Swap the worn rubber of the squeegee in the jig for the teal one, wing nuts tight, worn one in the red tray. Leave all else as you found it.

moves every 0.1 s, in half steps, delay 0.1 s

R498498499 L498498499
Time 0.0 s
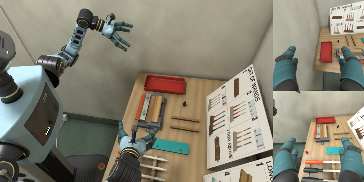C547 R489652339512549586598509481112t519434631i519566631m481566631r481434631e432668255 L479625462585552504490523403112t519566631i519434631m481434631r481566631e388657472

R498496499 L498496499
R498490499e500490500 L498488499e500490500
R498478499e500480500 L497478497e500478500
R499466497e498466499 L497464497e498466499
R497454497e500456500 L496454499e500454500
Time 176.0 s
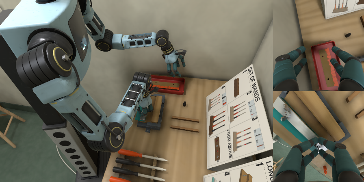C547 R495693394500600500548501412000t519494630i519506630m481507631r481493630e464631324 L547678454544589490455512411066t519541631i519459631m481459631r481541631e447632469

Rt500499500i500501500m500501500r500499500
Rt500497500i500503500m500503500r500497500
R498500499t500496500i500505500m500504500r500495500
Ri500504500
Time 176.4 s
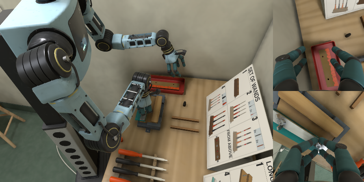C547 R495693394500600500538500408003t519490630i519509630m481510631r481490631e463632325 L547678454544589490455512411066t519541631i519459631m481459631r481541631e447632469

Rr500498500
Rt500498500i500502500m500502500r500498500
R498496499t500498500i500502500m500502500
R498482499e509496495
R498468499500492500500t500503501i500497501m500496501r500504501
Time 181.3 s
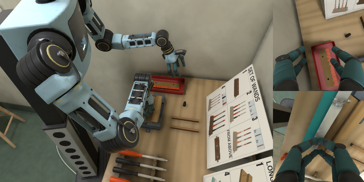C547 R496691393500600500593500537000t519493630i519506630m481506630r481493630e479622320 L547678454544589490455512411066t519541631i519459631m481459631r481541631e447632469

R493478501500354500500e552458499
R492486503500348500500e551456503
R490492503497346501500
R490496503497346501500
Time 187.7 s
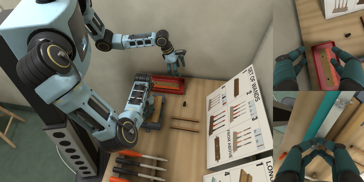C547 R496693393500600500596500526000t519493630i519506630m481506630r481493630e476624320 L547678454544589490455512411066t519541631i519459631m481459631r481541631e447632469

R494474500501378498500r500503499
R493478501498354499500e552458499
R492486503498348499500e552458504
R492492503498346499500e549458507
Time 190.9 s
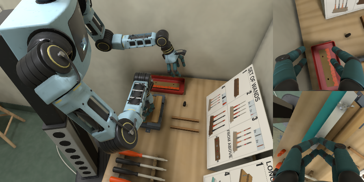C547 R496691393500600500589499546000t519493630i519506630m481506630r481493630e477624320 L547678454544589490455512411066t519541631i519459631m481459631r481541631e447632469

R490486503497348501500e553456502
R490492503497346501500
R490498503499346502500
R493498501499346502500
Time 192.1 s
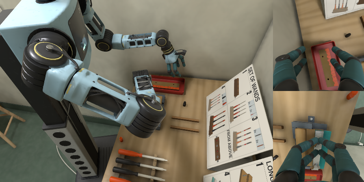C547 R495690394501600500400501498000t519493630i519506630m481506630r481493630e497603324 L547678454544589490455512411066t519541631i519459631m481459631r481541631e447632469

R498528499500512500500
Rm500496498
hold
hold
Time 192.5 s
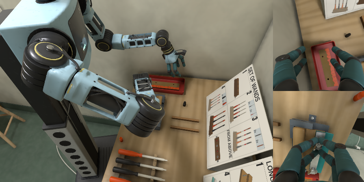C547 R495693394500600500400500503000t519493630i519506630m481506631r481493631e496605325 L547678454544589490455512411066t519541631i519459631m481459631r481541631e447632469

hold
R498500499500550500500
R498500499500600500500r500503498
R498500499500640500500
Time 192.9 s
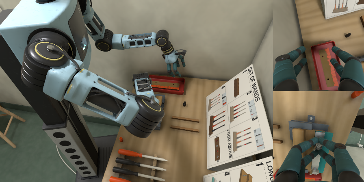C547 R495693394500600500403500526000t519493630i519506630m481506631r481493630e495607324 L547678454544589490455512411066t519541631i519459631m481459631r481541631e447632469

R498500499500652500500e469536486
R499500497500654500500
R498500499500654500500r500503499
R500500500500654500500
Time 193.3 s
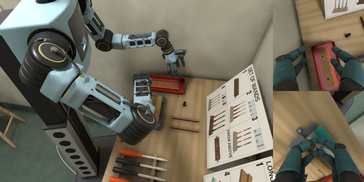C547 R495693394500600500449500586000t519493630i519506630m481506630r481493630e491612322 L547678454544589490455512411066t519541631i519459631m481459631r481541631e447632469

R502500501501654498500
R504500501501654498500m500497499
R506500500501654498500e462532498
R508500497501654498500
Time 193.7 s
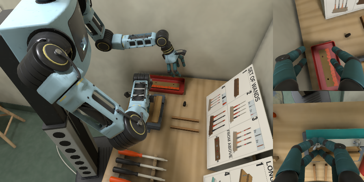C547 R495693394500600500545500589000t519493630i519505630m481506630r481493630e482620321 L547678454544589490455512411066t519541631i519459631m481459631r481541631e447632469

R509500493500652500500
R506500491500634500500
R502498490500602500500
R499488493501522498500
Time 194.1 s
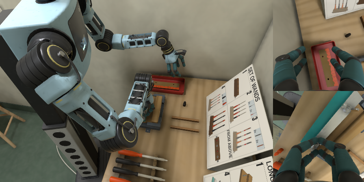C547 R496693393499600500593501536000t519493630i519505630m481506631r481493630e477624321 L547678454544589490455512411066t519541631i519459631m481459631r481541631e447632469

R497478497501438498500
R494474500501378498500e547464491
R493478501500354500500e553458495
R492486503500348500500e554458500
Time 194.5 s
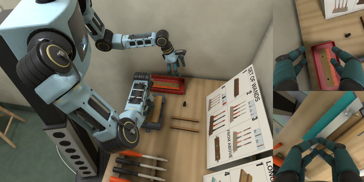C547 R496690393500600500570499571000t519493630i519506630m481506631r481493630e480621319 L547678454544589490455512411066t519541631i519459631m481459631r481541631e447632469

R492492503499346502500
R490496503500346500500
R491498501500346500500m500496498
R494498500500346500500
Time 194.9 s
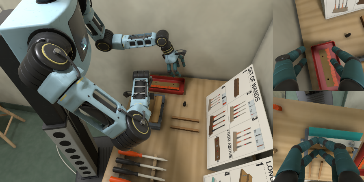C547 R495689394500600501488499599000t519493630i519506630m481506631r481493630e488614320 L547678454544589490455512411066t519541631i519459631m481459631r481541631e447632469

R498500499498346499500
R498498499498348499500
R498500499497348501500
R498498499499346502500e536456519
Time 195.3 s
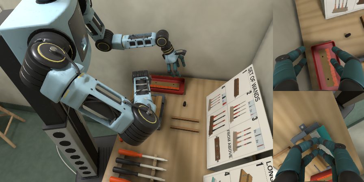C547 R494689394500600500415500553000t519493630i519506630m481506630r481493630e493608322 L547678454544589490455512411066t519541631i519459631m481459631r481541631e447632469

R498502499499358502500
R498516499500414500500
R498530499500484500500
R498528499500560500500
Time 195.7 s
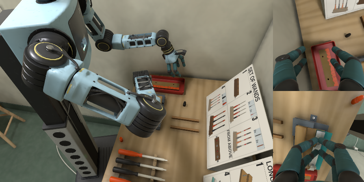C547 R494691394500600500400500498000t519493630i519506630m481506630r481493630e497605324 L547678454544589490455512411066t519541631i519459631m481459631r481541631e447632469

R498516499500612500500
R498506499500642500500
R499502497500652500500
R499502497501656498500m500497499e467536487
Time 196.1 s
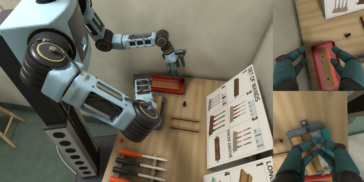C547 R495693394499600500423500564000t519493630i519506630m481506630r481493630e491611323 L547678454544589490455512411066t519541631i519459631m481459631r481541631e447632469

R498502499501656498500
R500502500500656500500
R502500501500656500500
R504500501500656500500
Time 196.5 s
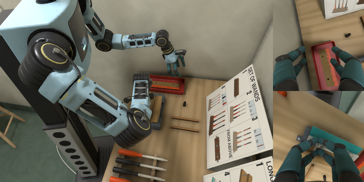C547 R495694394500600500491500600000t519493630i519505630m481506631r481493630e487615321 L547678454544589490455512411066t519541631i519459631m481459631r481541631e447632469

R506500500498654499500
R508500497500654500500
R507500492501652498500e458530498
R506500490501634498500
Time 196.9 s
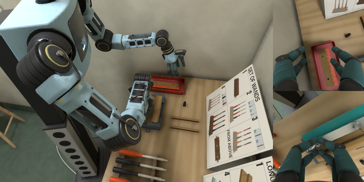C547 R496694394499600500579501561000t519492630i519505630m481506631r481493630e477623321 L547678454544589490455512411066t519541631i519459631m481459631r481541631e447632469

R504498491499602497500
R499488493498520499500
R494478498500438500500
R494474500501378498500i500498499
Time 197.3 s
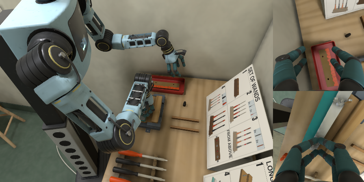C547 R496692393500600500593500538000t519493630i519506630m481506631r481493630e475624320 L547678454544589490455512411066t519541631i519459631m481459631r481541631e447632469

R493478501500354500500
R493486501500348500500e552458499
R492492503499346502500e551458503
R492496503499346502500e547458506
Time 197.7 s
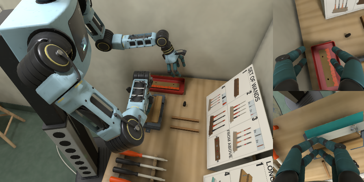C547 R495689393500600500532500595000t519493630i519506630m481506631r481493630e483618319 L547678454544589490455512411066t519541631i519459631m481459631r481541631e447632469

R493498501500346500500
R493500501500348500500
R496500500500348500500
R496500499499346502500
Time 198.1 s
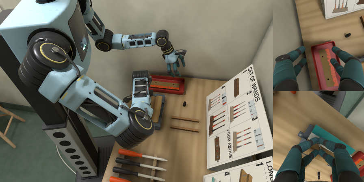C547 R494689394500600500446500584000t519493630i519506630m481506631r481493630e490612321 L547678454544589490455512411066t519541631i519459631m481459631r481541631e447632469

R498498499499346502500
R500498500500346500500e536456517
R500502500500358500500
R499516497500414500500
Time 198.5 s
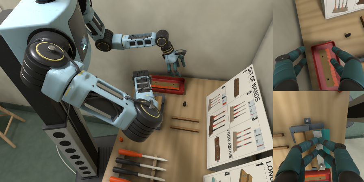C547 R495689394500600500401500512000t519493630i519506630m481506631r481493630e496605323 L547678454544589490455512411066t519541631i519459631m481459631r481541631e447632469

R498530499500478500500
R499528497500512500500
hold
hold
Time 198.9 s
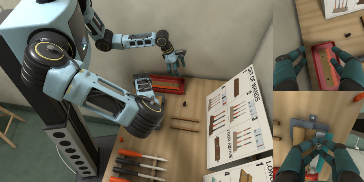C547 R495694394500600500400500503000t519493630i519506630m481506631r481493630e495606324 L547678454544589490455512411066t519541631i519459631m481459631r481541631e447632469

Ri500497498
Ri500497499
hold
R498500499500526500500i500497499
R498500499500568500500
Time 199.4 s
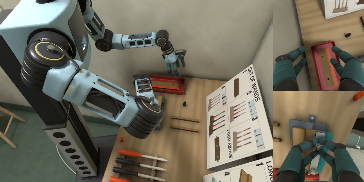C547 R495694394500600500400500506000t519493630i519506630m481506631r481493630e495606324 L547678454544589490455512411066t519541631i519459631m481459631r481541631e447632469

R498500499500608500500
R498500499500630500500
R496500499500640500500
R498500499500642500500
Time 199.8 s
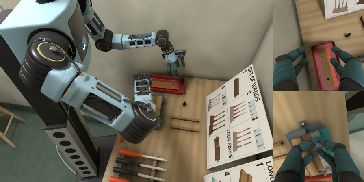C547 R495694394500600500426499567000t519493630i519506630m481506631r481493630e490612322 L547678454544589490455512411066t519541631i519459631m481459631r481541631e447632469

R498500499500642500500e469532492
R499500497501640498500
R498500499499640497500
R498500499500640500500
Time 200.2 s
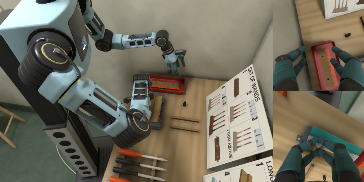C547 R495694394500600500499500600000t519493630i519506630m481506631r481493630e485617321 L547678454544589490455512411066t519541631i519459631m481459631r481541631e447632469

R498500499500642500500
R498500499500642500500
R496500499501642498500e458530503
R496500499501640498500
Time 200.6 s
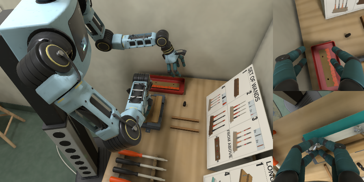C547 R495694394500600500573500569000t519493630i519506630m481506631r481493630e477623321 L547678454544589490455512411066t519541631i519459631m481459631r481541631e447632469

R498500499501630498500
R498500499500614500500
R498500499500588500500
R498500499500562500500
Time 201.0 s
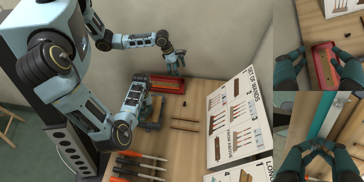C547 R495694394500600500600500507000t519493630i519506630m481506631r481493630e471628322 L547678454544589490455512411066t519541631i519459631m481459631r481541631e447632469

R498500499499542497500
R498498499499532497500
R498500499500494500500m500497498r500502499
hold
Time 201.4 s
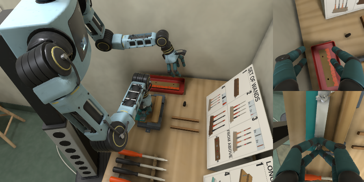C547 R495694394500600500599500488000t519493630i519506630m481506631r481493630e468629323 L547678454544589490455512411066t519541631i519459631m481459631r481541631e447632469

hold
hold
hold
hold
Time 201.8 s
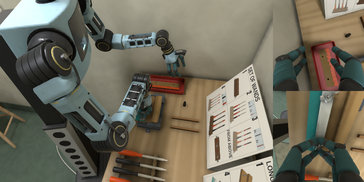C547 R494694394500600500600500495000t519493630i519506630m481506630r481493630e469628322 L547678454544589490455512411066t519541631i519459631m481459631r481541631e447632469

hold
Rt500501500i500498499m500498499r500501499
Rt500497500i500503500m500503500r500497500
Rt500493501i500509501m500509501r500491501
Rt500492501i500510501m500511501r500490501
Ri500509501m500508501r500492501
hold
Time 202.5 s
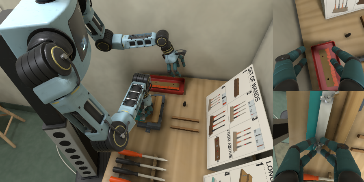C547 R494694394500600500600500495013t519485631i519514631m481516631r481485631e469628322 L547678454544589490455512411066t519541631i519459631m481459631r481541631e447632469

R498490499t500495500i500509500m500505500r500493500
R498478499i500509500r500494500
R499468497i500506500r500497500
R499470493i500501500m500501500
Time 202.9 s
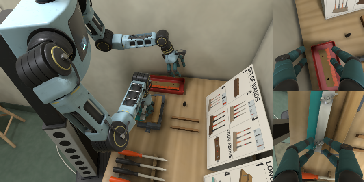C547 R494691394500600500600500495026t519480631i519522631m481520631r481479631e469628322 L547678454544589490455512411066t519541631i519459631m481459631r481541631e447632469

R499476491i500497500r500501500
hold
Rt500501500m500499500r500502500
R499498497
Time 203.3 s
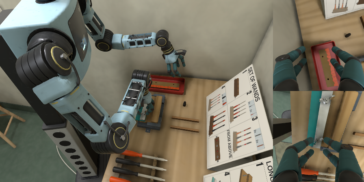C547 R495688393500600500600500495023t519480631i519520631m481520631r481480631e470628321 L547678454544589490455512411066t519541631i519459631m481459631r481541631e447632469

Rr500501500
R498498499501500498500
hold
hold
hold
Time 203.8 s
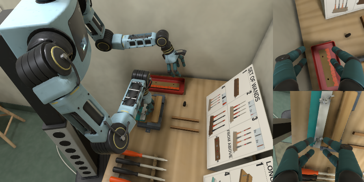C547 R495688393500600500600500495022t519481631i519519631m481519631r481481631e469628320 L547678454544589490455512411066t519541631i519459631m481459631r481541631e447632469

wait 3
Rt500506500i500495500m500495500r500505500
hold
Rt500506500i500495500m500495500
Rt500506500i500495500m500495500r500505500
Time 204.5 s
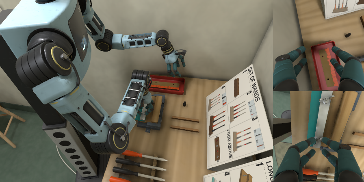C547 R495688393500600500600500495013t519487631i519515631m481515631r481485631e469628320 L547678454544589490455512411066t519541631i519459631m481459631r481541631e447632469

Rt500506500i500495500m500495500r500505500
Rt500506500i500495500m500495500
Rt500506500i500495500m500495500r500505500
Ri500495500m500495500r500505500
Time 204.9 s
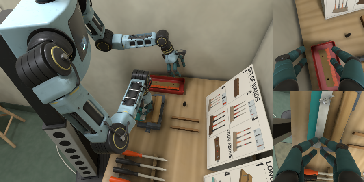C547 R495688393500600500600500495000t519494631i519510631m481510631r481490631e469628320 L547678454544589490455512411066t519541631i519459631m481459631r481541631e447632469

R498500499500486500500i500495500m500495500r500505500
R498500499500460500500i500497500m500498500r500503500
R498500499500424500500t500505498i500494498m500495498r500505498
R498500499500392500500t500504498
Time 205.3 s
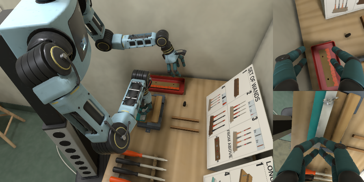C547 R495688393500600500599500515000t519495632i519508632m481507631r481493631e471627320 L547678454544589490455512411066t519541631i519459631m481459631r481541631e447632469

R500500500500372500500r500504498e550468494
R500502500500362500500
R500502500500360500500t500504498i500494497m500495498r500504498
R497502501500360500500
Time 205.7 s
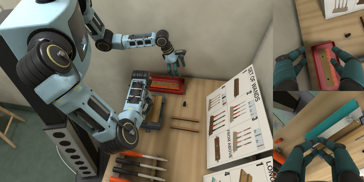C547 R495688393500600500561499579000t519495631i519508632m481506631r481493631e479621319 L547678454544589490455512411066t519541631i519459631m481459631r481541631e447632469

R498500499500358500500
R498500499499358502500
R498500499499358502500t500503498i500495498e544460509
R499500502500358500500
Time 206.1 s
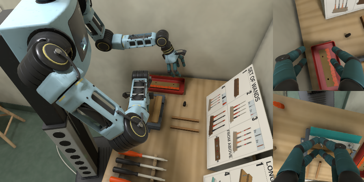C547 R494689393500600500483500599000t519495631i519508631m481506631r481493631e486616319 L547678454544589490455512411066t519541631i519459631m481459631r481541631e447632469

R499500502500358500500
R499500502500358500500m500496498
R497500501500358500500t500503499
R497500501500358500500
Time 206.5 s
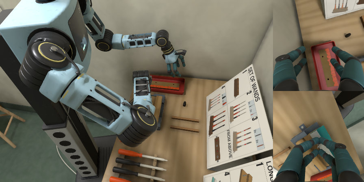C547 R495689394500600501416500554000t519495631i519508631m481506631r481493631e492609321 L547678454544589490455512411066t519541631i519459631m481459631r481541631e447632469

R498500499500374500500
R498500499498400499500
R498500499500434500500t500503498
R498500499500464500500i500496497
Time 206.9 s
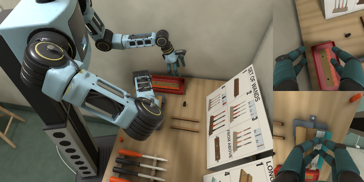C547 R495689394500600500400500494000t519495631i519508631m481506631r481493631e496605323 L547678454544589490455512411066t519541631i519459631m481459631r481541631e447632469

R498508499500486500500
R498526499t500502499i500496498
R498532499
Rr500503498
